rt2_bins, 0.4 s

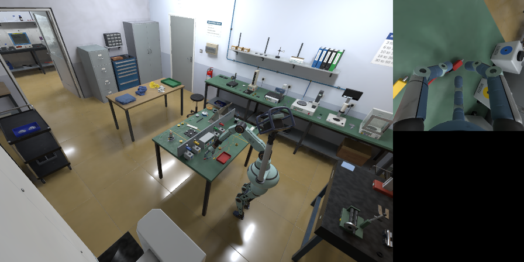R 569 193 39, 27 55 -79, 95 -2 31, 29, tips 0 -22 147, 20 11 147, -19 11 147. Base. Camera -149 1499 1551, 45 -66 -61, -80 -59 5

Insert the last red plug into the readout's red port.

0 133 135 114 128 128 126 204 128 128 128 128 128 128 128 128 128 128 128 128
